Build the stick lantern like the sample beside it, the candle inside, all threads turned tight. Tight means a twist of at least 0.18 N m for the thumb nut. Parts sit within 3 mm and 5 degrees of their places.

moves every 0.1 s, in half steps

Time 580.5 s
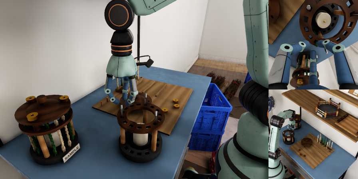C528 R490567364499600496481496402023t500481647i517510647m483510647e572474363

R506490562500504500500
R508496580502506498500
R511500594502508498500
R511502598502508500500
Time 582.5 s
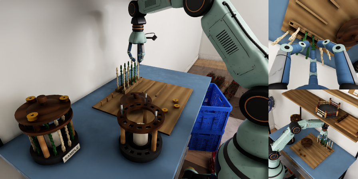C528 R503566471500600500456500410023t500481647i517510647m483510647e556495401

R509502590502508500500
R508502580502506500500
R506504554
R503506532502502500500
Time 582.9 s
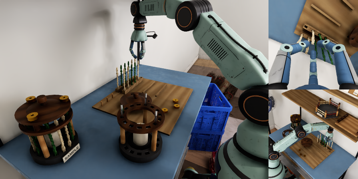C528 R505567486500600500452500412023t500481647i517510647m483510647e554508413

R500502514
hold
hold
hold
R498514500500500502500
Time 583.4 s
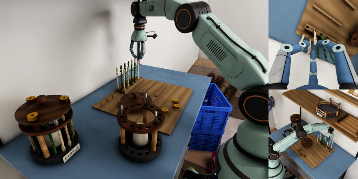C528 R505567488500600501452501412023t500481647i517510647m483510647e553510415

R498526500
R500528500
R500526498
R500514498
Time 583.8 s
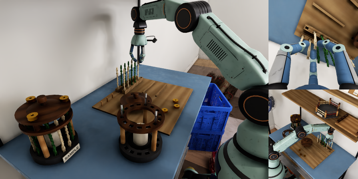C528 R505573487499600501452500412023t500481647i517510647m483510647e553509414

R500504500
hold
Rt500505500i495497500m504497500
hold
Rt500505500i495497500m505497500
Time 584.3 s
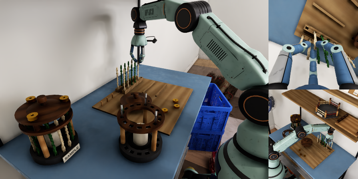C528 R505573487499600501452500412014t500485647i513507647m486507647e553509414

Rt500505500i495497500m505497500
Rt500505500i495497500m505498500
Rt500505500i494497500m505497500
Rt500505500i499500499m501500499
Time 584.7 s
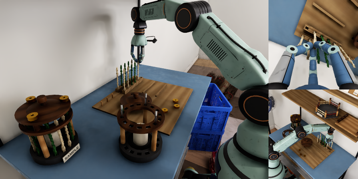C528 R505573487499600501452500412005t500491647i510505648m489505648e553509414

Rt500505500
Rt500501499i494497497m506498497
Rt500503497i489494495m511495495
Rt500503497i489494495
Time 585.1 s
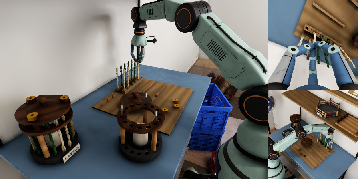C528 R505573487499600501452500412003t500493646i509503647m490504647e553509414

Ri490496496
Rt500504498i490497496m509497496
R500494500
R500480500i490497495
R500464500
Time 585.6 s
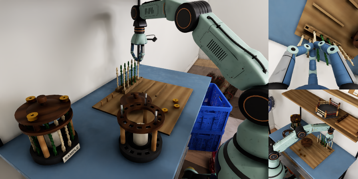C528 R505570487499600501452500412002t500494645i509503647m490503647e553509414

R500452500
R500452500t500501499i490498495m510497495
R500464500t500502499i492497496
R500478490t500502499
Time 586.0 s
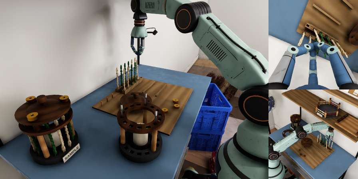C528 R505561487499600501452500412000t500494645i507503647m492504646e553510415

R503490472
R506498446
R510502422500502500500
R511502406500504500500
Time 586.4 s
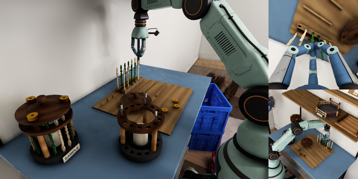C528 R507561474499600501451500413000t500494645i507503647m492504646e557497405

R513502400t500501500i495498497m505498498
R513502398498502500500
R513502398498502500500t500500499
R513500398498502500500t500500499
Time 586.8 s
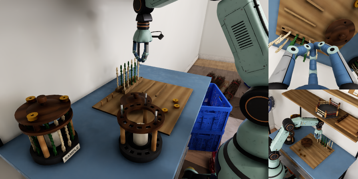C528 R509561451498600501449500414000t500494645i507504647m492503647e564483387

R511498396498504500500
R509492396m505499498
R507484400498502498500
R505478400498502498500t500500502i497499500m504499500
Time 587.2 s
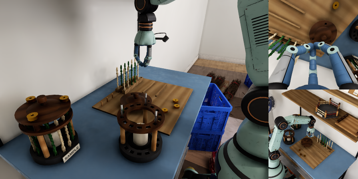C528 R511559429498600501447500415000t500493645i507504647m492503647e572475373

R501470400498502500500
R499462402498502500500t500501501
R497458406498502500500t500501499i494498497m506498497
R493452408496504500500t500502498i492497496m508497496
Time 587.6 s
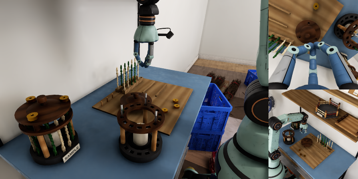C528 R510551407498600501446500416000t500493646i507504648m492503648e583471363

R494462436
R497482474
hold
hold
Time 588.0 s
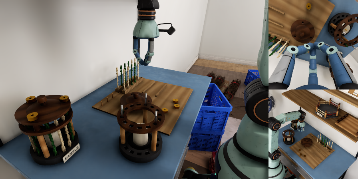C528 R510547401498600500445498416000t500493646i507504648m493503648e586470361

R499510518500500500500t500501499i495498497m506498497
R499522540t500496500i501501498m500502498
R496534566500498500500t500489501i508505499m493506499
R493542584t500488501i510507500m490507500
